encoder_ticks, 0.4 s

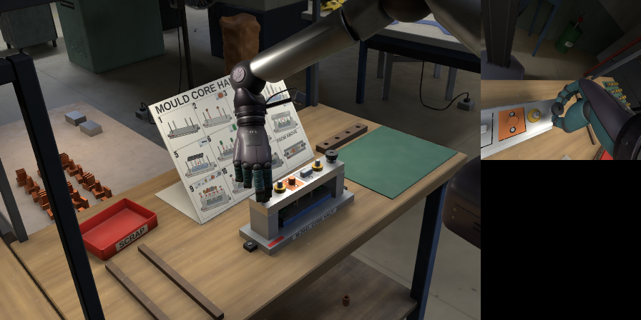R joints 3 80 46 60 -19 77 -123, 523 225 128, 0 0 -100, -88 47 0, 27, tips 15 25 124, 24 66 125, 7 68 125, -10 40 66, -21 39 60. Torso joints 877. Base. Camera -212 664 702, 76 -41 -50, -50 -87 -6
2086,2953,2568,2727,1834,2922,648,27,15,25,124,24,66,125,7,68,125,-10,40,66,-21,39,60,877,0,0,2048

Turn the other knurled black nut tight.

2138,2925,2566,2810,1881,2791,762,26,15,23,124,24,67,125,7,60,125,-10,40,66,-21,39,60,877,0,0,2048
